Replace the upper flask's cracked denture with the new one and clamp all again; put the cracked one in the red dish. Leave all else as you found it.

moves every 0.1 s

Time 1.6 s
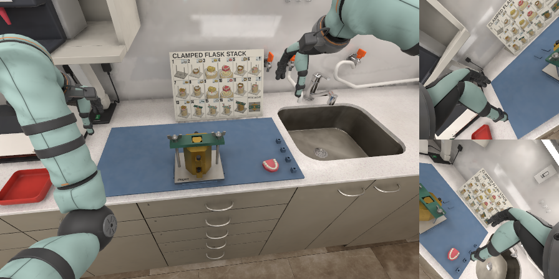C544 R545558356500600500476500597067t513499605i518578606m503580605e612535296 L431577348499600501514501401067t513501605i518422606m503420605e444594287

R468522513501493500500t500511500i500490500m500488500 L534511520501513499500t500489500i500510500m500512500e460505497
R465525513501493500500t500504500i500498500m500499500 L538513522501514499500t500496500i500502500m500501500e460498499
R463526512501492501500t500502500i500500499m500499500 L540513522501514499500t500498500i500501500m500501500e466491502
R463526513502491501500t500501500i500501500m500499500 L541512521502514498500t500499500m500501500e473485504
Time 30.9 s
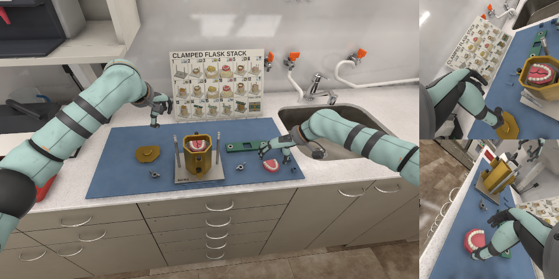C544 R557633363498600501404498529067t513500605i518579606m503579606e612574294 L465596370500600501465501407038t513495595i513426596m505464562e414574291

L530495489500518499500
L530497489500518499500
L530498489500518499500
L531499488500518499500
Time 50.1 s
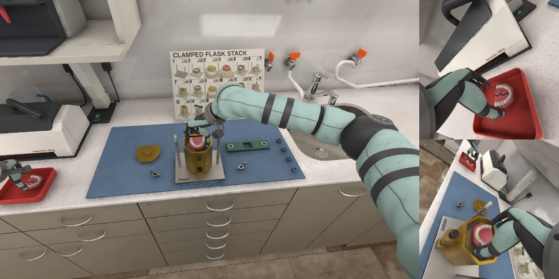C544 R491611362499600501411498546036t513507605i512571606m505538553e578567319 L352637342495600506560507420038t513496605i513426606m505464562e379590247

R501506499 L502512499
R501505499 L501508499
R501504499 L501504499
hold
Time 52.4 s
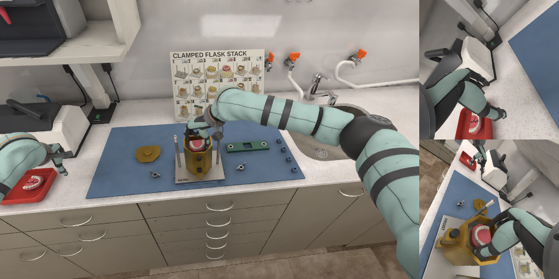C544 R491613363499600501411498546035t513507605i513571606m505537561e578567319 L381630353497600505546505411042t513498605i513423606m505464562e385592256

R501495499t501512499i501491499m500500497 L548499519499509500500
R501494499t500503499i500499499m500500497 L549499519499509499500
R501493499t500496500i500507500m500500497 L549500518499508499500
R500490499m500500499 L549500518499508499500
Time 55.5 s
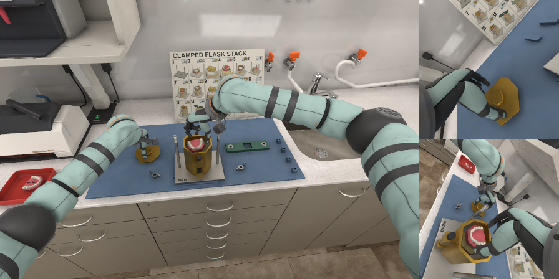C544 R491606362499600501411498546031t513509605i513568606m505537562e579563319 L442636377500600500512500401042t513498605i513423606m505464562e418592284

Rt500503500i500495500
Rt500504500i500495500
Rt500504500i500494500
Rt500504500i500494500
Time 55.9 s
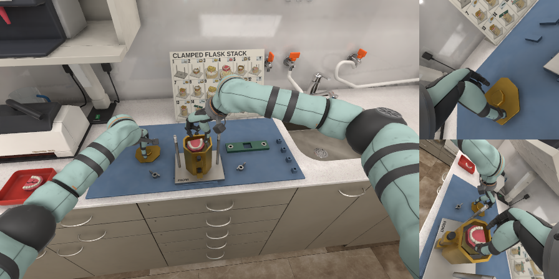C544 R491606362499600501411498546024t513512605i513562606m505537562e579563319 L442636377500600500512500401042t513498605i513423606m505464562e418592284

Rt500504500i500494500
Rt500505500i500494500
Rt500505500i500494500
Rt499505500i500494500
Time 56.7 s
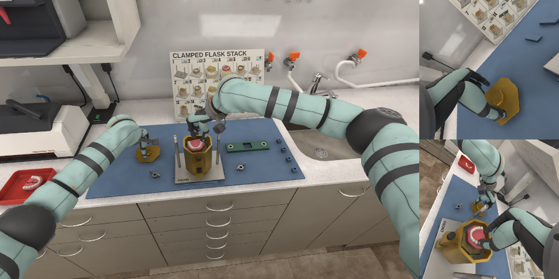C544 R491606362499600501411498546006t512524605i513548606m505537562e579563319 L442636377500600500512500401042t513498605i513423606m505464562e418592284

Rt500506500i501494499
R500500499t500506500
R498504499t500505500
R497507499t500506500
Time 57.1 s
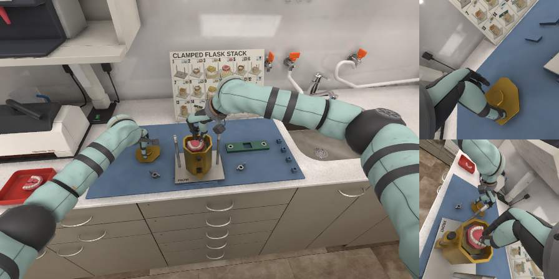C544 R491607362499600501411498546000t513530605i514542605m505537562e578563319 L442636377500600500512500401042t513498605i513423606m505464562e418592284

R496509500t500506500
R496510500t500506500
R498508499t501505498i501495498
R500508498t501506498i501494498m500500499
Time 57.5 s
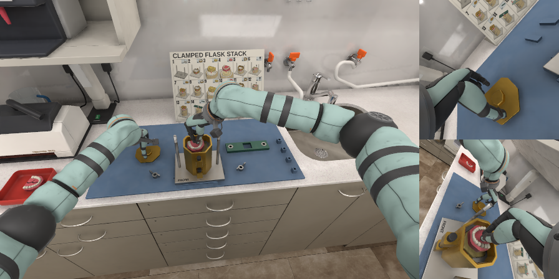C544 R490610362498600501411498546000t512534605i514543606m505537562e577565319 L442636377500600500512500401042t513498605i513423606m505464562e418592284

R500511499t502509496i502490496m500500498
R500513500t503516493i503482492m500500497
R501514500
R502513500t503514494i503484492m500500497
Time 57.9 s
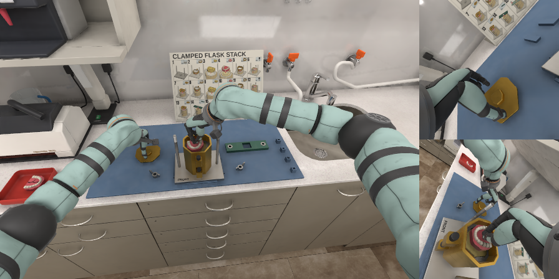C544 R489611363498600501411498546000t510539603i515543606m505537559e576566321 L441636378500600500512500401042t513498605i513423606m505464562e418591286

R503512500i503483492
R504512500m500500497
R505513500i503482492
R506512499m500500497
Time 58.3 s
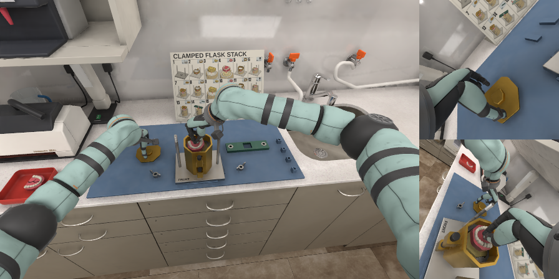C544 R490611363498600502411497546000t510539602i514543605m506537556e578566320 L442636378500600500512500401042t513498605i513423606m505464562e419591286

R506507499
R505502499m500500498
R503497499m500501498
R501489499i502483492
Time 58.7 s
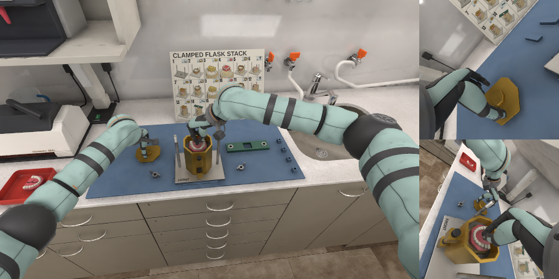C544 R492611362499600501411498546000t509538603i515541605m506537554e579565319 L442636378500600500512500401042t513498605i513423606m505464562e418591284

R500484498t505513495
R500486497
R500491497
hold
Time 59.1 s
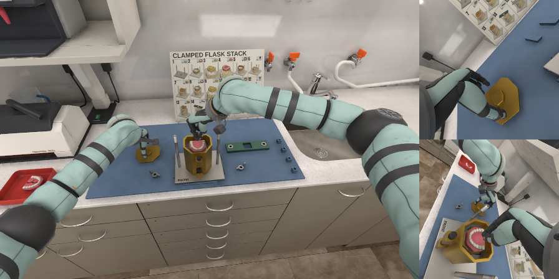C544 R492606361499600501411498546000t508538603i515540605m506538553e579563319 L442636377500600500512500401042t513498605i513423606m505464562e418592284

hold
Rt506510497i502488495m500501499
Rt505501500i501497499m500501498
Rt504500500i501499500m500500501 Lt500502500i500498500
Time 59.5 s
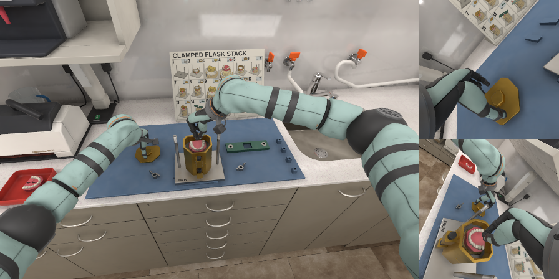C544 R492606361499600501411498546000t508536604i514541605m505538552e579563319 L442636377500600500512500401042t513498605i513423606m505464562e418591284

Rt504499500i501501501m500499504 Lt500505500i500494500
Rt502501499i501500500m500498506 Lt500510500i500490499
Rt502503498i500498499 Lt500511499i500490498
hold
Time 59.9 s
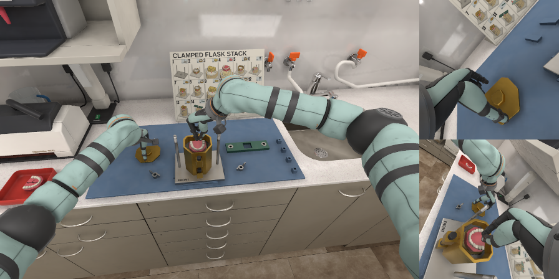C544 R492606361499600501411498546000t510534604i516541605m505537557e579563319 L442636377500600500512500401056t513507604i512414605m505464562e418592284

Rt502504499i500498499
Rt502504499
Rt502504499
Rt502504499i501500500
hold
Ri500501500
Rt502503499i500501500
hold
Rt501503499
hold
R500495499t501501499i500502500 Lt500492501i500504501
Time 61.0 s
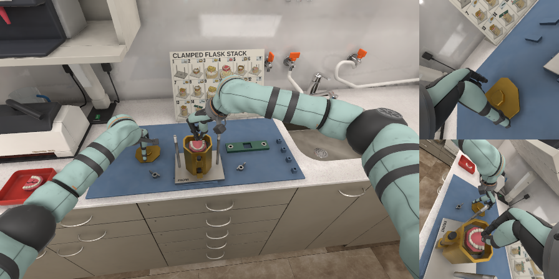C544 R492606361499600501411498546000t510533604i516540605m505537558e579563319 L442636377500600500512500401061t513510603i512411604m505464562e418592284

R500487499t501491501i499512503m500500502 Lt500489498i500509500
R503478500500502500500t501476501i499527503m500500504 Lt500485492i500512495
R510473504500506500500t501471501i500534502m500500504 Lt500487487i500511490
R518475510500511500500i498527499 Lt500490488i500510486
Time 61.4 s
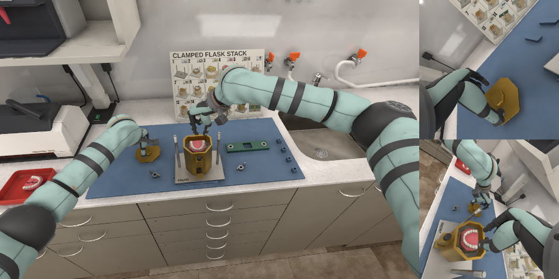C544 R494598362499600501413498549020t511516605i516559608m505536561e581558319 L442636377500600500512500401038t513495598i513425601m505464562e418592284

R526486514499515500500t501488499 Lt500490493i501510491
R530495515499518500500t501496499 Lt500497497i501509495
R531499516500519499500i499503498 Lt500496499i500503499
R530500516500518499500t501500500 Lt500499500
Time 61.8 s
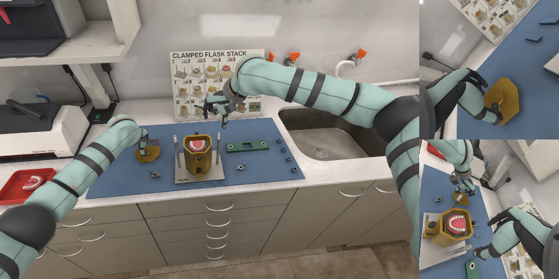C544 R506595370499600500429499570039t512504604i514574606m505536562e587554316 L442636377500600500512500401026t513487591i513435591m505464562e418592284

R530501516500518499500i499500499 Lt500496499i500503499m500500499
R530504516500518499500i499499500 Lt500498500i500502500m500499500
R530510516500519500500t501501500 Li500504499m500500499
R529519516500518500500 Lt500501500i500500501m500500501
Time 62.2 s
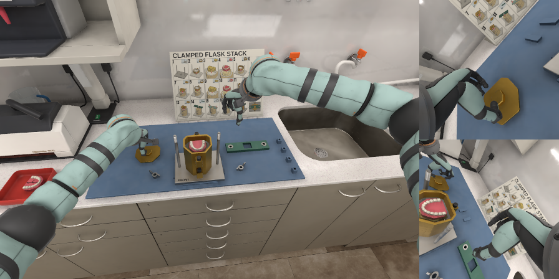C544 R520598377499600500452500587039t512504604i513574605m505536562e592553314 L442636377500600500512500401022t513485590i514437591m505463562e418592284

R528530515500517499500 Lt501500500i500499500
R525539513500516499500 L500501498
R523542512501515499500 L500505497
R522542512501513499500 L499510496500501500500
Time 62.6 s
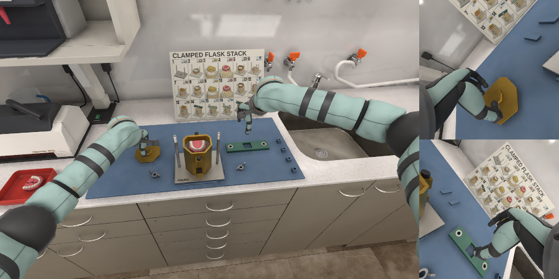C544 R532614384500600500475500597038t513505604i513573605m505536562e593561313 L442637377500600500512500401023t514485590i514436591m505463563e418592284

R519542510500512500500 L499512497
R515538507500510500500 L499512498t499500500
R508528503501505499500 L500509498
R502517500 L500505498
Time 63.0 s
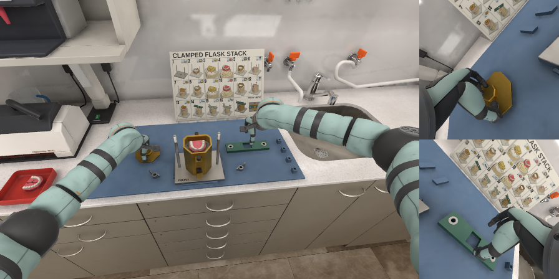C544 R539631388500600499488501599038t513505604i513573605m505536562e591569312 L441643376500600500511500401022t514485590i514436591m505463563e419594283

hold
R499500498 Li500500501
R499499499
Lt500501500
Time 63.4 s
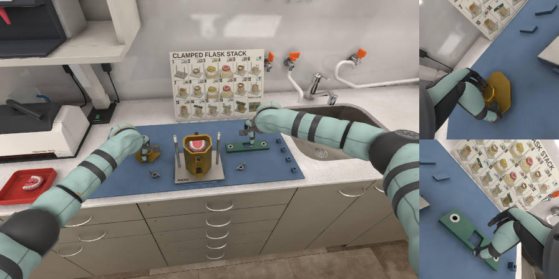C544 R539633388500600500488500599038t513505604i513573605m505536562e591571312 L442643377500600500511500401022t513485590i513436591m505463563e419594283

Rm500500501
Rt500498501i501504500m499500507
Rt500492501i502509500m499508525
Rt500487500i504511500m498531539
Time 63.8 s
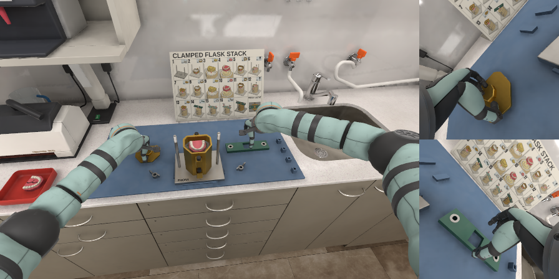C544 R539633388500600500488500599046t513500605i514579606m504538577e591571312 L442643377500600501511501401023t513485590i514436591m505463563e419594283

Rt500487498i504512498m499551535
Ri502508498m499547519 Li500500501
Rt500496499i502504499m499526504 Li500500502
Ri501502500m500511500
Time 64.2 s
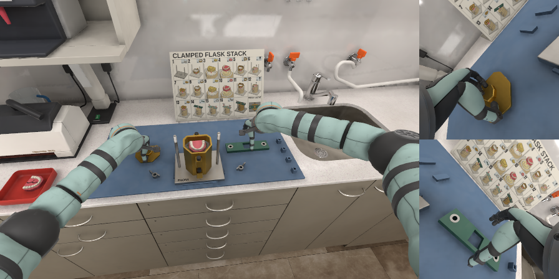C544 R539633388500600500488500599081t513490603i517589604m503586605e591571312 L442643377500600501511501401023t513485590i513436591m505463563e419594283

L500500498500500500500
hold
hold
Rt500505501i500495501m500494500 Lt501495500i501506500
Rt500511501i500489501m500489500 Lt501489500i501511500
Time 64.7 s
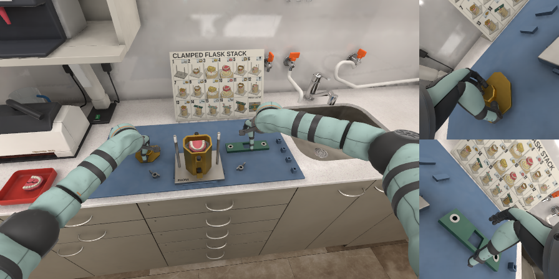C544 R539633388500600500488500599081t513492604i518586605m504587606e591571312 L442643377500600501511501401020t514484590i514438592m505463563e419594283

Rt500512501i500488501m500489500 Lt501489500i501512500
Rt500512500i500489500m500489500 Lt501491500i500501500
Rt500507501i500496501m500498500 Lt500499500i501503499
Rt500501500i500499500m500499500 Lt500496497i502509496m500500498
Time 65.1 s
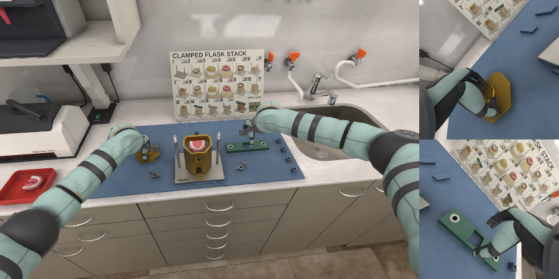C544 R539633388500600500488500599059t513504605i518575606m504576606e591571312 L442643377500600501511501401013t514478591i514441592m505463563e419594283

Rt500503500i500499500m500499500 Lt501491495i503516493m500500497
Rt500513499i500492499m500495499 Lt501489495i503517492
Rt499500500i500500499m500498500 Lt501486494i503518492m500500497
Rt500504500i500498500m500498500 L500500497m500500497
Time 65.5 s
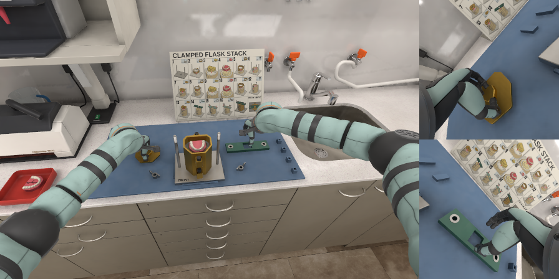C544 R539633388500600500488500599049t513511605i518571605m504574605e591570312 L442643377500600501511501401014t514479590i515442591m505463560e419594283

R500501497t500494500i500503500
R500507496 L500499497m500500497
R499511497i500501500 L500498497
R499514497500501500500e495506501 L500496497
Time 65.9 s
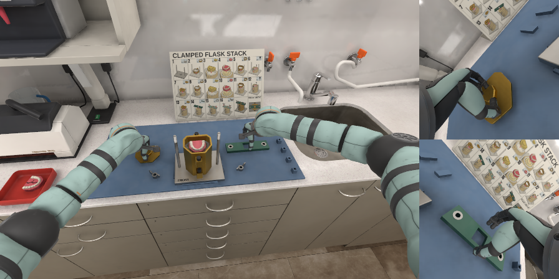C544 R539636388500600500488500599055t513506605i518573605m504573605e591572311 L441643377500600501511501401013t514479590i515443592m505463556e419594283

R500513497 L500490497m500500498e496495502
R500508498 L500481498
R500504498 L502468498
L507457496m500499498
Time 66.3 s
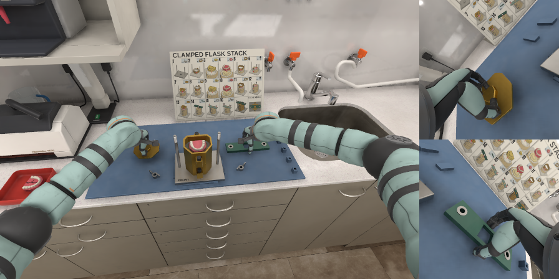C544 R539641387501600499489501599055t513505605i518573605m504573605e590574311 L443634376500600501511501401014t514479591i515443592m505463554e417592283

L512448495
L517446494
L520447493
L522448492
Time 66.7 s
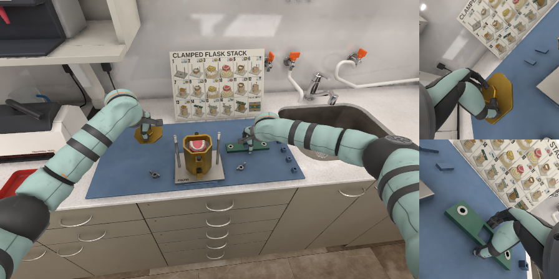C544 R539641387500600499489501599055t513505605i518573605m504573605e590574311 L450612373500600501511501401014t514479591i515443592m505462553e416587286

L527452491
L535460488e516485512
L543472485e521489511
L548484484e526495509
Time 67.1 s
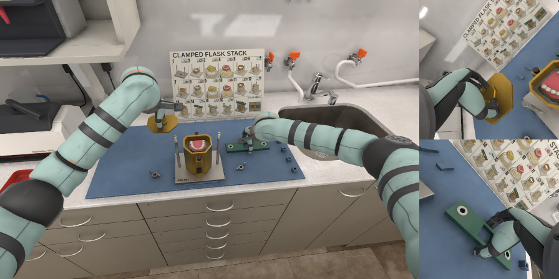C544 R539641387500600500489501599055t513505605i518573605m504573605e590574311 L466598368500600501511501401014t514479591i515443592m505462553e423581291

L551492483e525493508
L552495483e520484509
L545502484e517485508
L534514487e517498503
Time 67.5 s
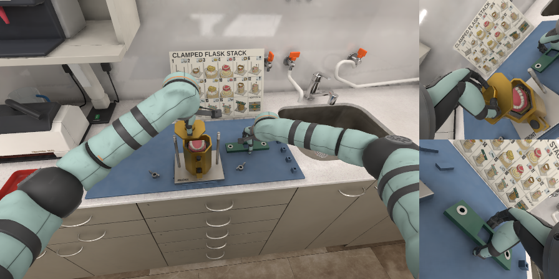C544 R538641387500600500489500599055t513505605i518573605m504573605e589574311 L487600362499600501511501401014t514479591i515443592m505462553e432577294

L521519491e513507498
L508518495e505508497
L500513498e501506498
L498504498e500502499
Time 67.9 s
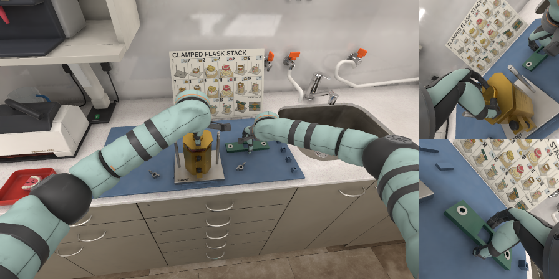C544 R538641387500600500489500599055t513505605i518573605m504573605e589574311 L491608361500600500511500401014t514479591i515443592m505462553e435580293

hold
hold
hold
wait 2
R498498498
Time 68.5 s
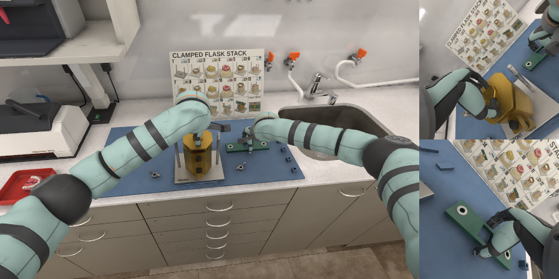C544 R538642387500600500489501599055t513505605i518573605m504573605e589574312 L491608361500600500511500401014t514479591i515443592m505462553e435581293

hold
hold
Lt502485493
hold
hold
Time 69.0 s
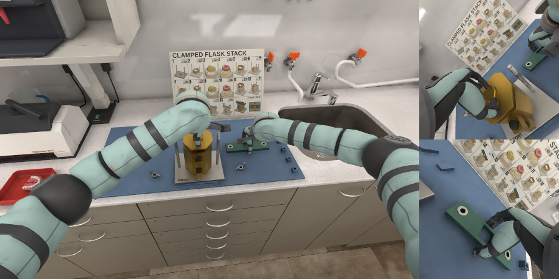C544 R538641387500600500489501599055t513505605i518573605m504573605e589574312 L491608361500600500511500401014t515479591i515443592m505462553e435581293

L498499499500499500500
Rm499499500 L498502499500498500500
Rm500499500 L498503499
L499502498
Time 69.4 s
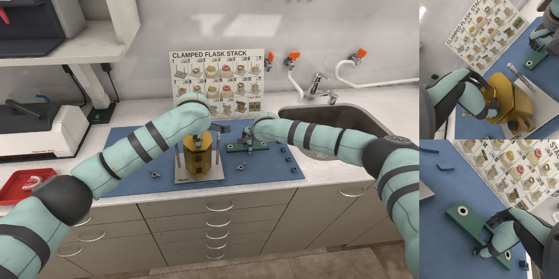C544 R538641387500600500489501599055t513505605i518573605m503573605e589574312 L491610361500600500512500401014t515479591i515443592m505462553e435581293

L499502498
L499501498
L499500498
L499499498
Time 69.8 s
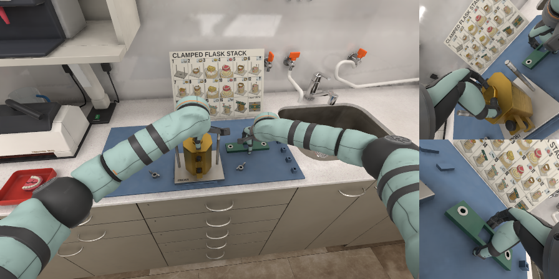C544 R538642387500600500489501599055t513505605i518573605m503573605e589574312 L491611361500600500513500401014t515479591i515443592m505462553e435582292

hold
hold
Rt500502500i500497500m500497500 L500499498t501488496i502513494
Rt500508500i500491500m500492500 Lt500496499i500505499
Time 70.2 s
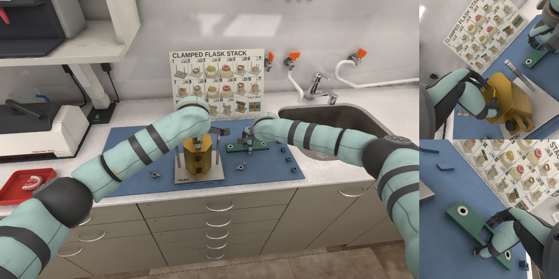C544 R538642387500600500489501599055t513505605i518573605m504573605e589574312 L491612361500600500513500401014t515479591i515443592m505462553e435582292

Rt500511500i500488500m500488500 Lt500501500i500499500
Rt500511500i500488500m500488500 L499499498t500502500
Rt500511500i500501500m500499500 Lt500503500i500498500
Rt500504499i500497499m500498499 Lt500503500i500498500
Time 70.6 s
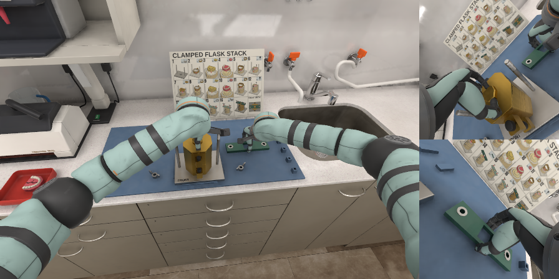C544 R538641387500600500489500599041t513513605i518566606m503566606e589574312 L491612361500600500512500401017t515481591i515441593m505462553e435582292

Rt501515497i499490498m500495498 Lt499506500i499494499m500500501
Rt502524493i499481496m500489497 Lt499503500i499494499m500501505
Rt502526493i499480496m500488497 Lt499502500m500502506
Rt502527492i500479495m500486497 Li500499500m500501506
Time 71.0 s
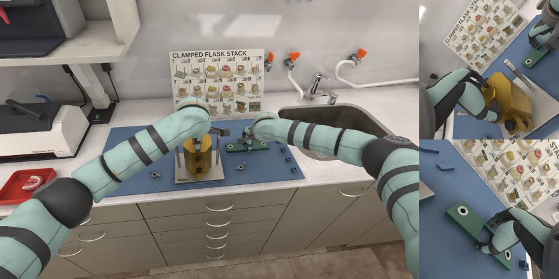C544 R538642387500600500489500599039t513515604i517565605m503566605e589574312 L491612361500600500512500401023t514485591i514435592m505463557e435582292

L499496499i500501500m500500505
R500497498 L499488498
R500496498 L499479498
R499494498 L498471498m500500501
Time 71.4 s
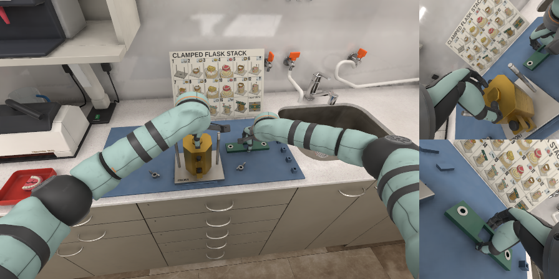C544 R538641387500600500489501599038t513515604i518565605m503566606e589574312 L491609361500600500512500401023t514485591i514436592m505464561e435581293

R499491498 L495468497500502500500m500500501
R499483498 L480473493500508500500
R498474498 L464482488500513500500
R496459497 L455490486500516499500
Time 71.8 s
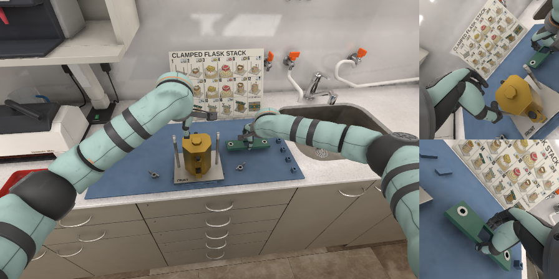C544 R538636387500600500489501599038t513514605i518564605m503565606e590571311 L482597359500600501501501400023t514485591i514436592m505464562e426579292

R494448496 L453495487500518499500
R493445495 L454503487500518500500
R492444495 L458512487500516501500
R490443494 L468526490499513500500
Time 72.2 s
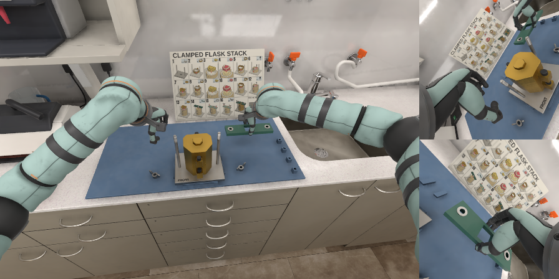C544 R536617386500600500489500599038t513514605i518564605m503565606e594561312 L466598354500600501478501402023t514485591i514436592m505464562e408584284

R486446491e495473505 L477539493499509500500
R475456486e489478507 L484545495500505500500
R463468480e482485510 L490547496500504500500
R455481475e478491511 L492546496500503500500
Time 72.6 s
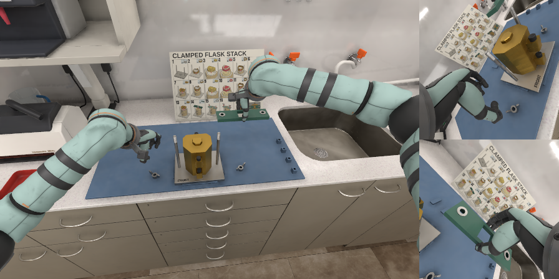C544 R525596380500600500489500599038t513513605i518564605m503565606e590551315 L456618352500600500465500406023t514485591i514436592m505464562e403594274

R452491473e473496512 L493541497500502500500
R452494473e470497512 L496531498
R453496473e468497511 L498520498
R455496474e465497510 L500508498
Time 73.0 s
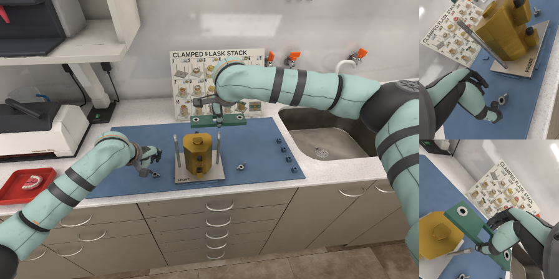C544 R507595370501600500489500599038t513513605i518564605m503565606e578549320 L455632352500600500463500407023t514485591i514436592m505464562e404600270

R459496476e466497508 L500500498
R471502483e476502505
R485506490e488506502
R495503496e494504501
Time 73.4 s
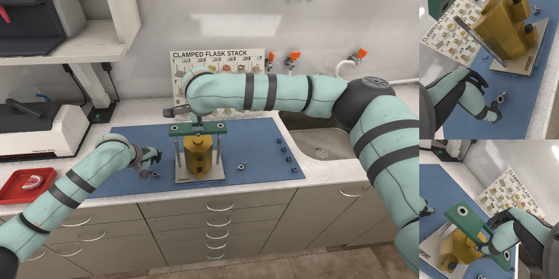C544 R491597362501600500489500599038t513513605i518564605m503564606e568550322 L454634352500600500463500407023t514485591i514436592m505464562e405600269

R500499498500500501500e499501500
hold
hold
hold
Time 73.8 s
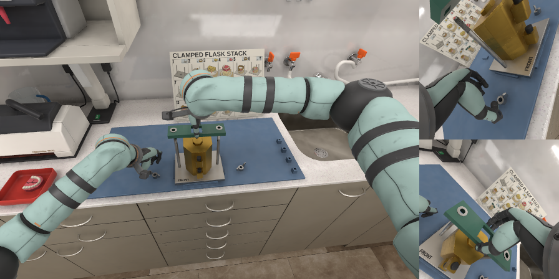C544 R491597361500600500489500599038t513513605i518564605m503564606e567550322 L454634352500600500463500407023t514485591i514436592m505464562e404601269

Rt503529491m501489496
Lt500500501i500499502m500500501
Lt500504507i500494508m499499510
Lt502513512i501485512m499492527
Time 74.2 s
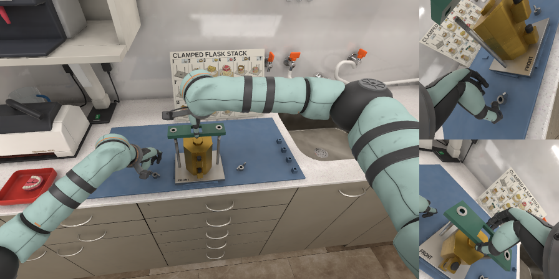C544 R491597361500600499489501599038t513514604i519564605m504565605e567550322 L454634352500600500463500407027t514487594i513432597m505464568e405600269

Lt501521512i502480511m498468540
Lt500520507i504484506m499450533
Lt499514501i503493501m499454517
Lt498507499i503496499
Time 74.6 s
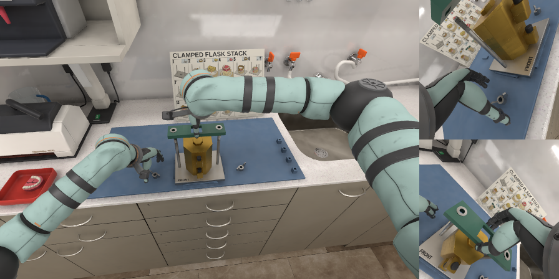C544 R491597361500600499489501599038t513514604i519564605m504565605e567550322 L454634352500600500463500407078t514508604i517414605m503421606e405600269

Li501497499m500489499
hold
hold
R501499499
R502502500
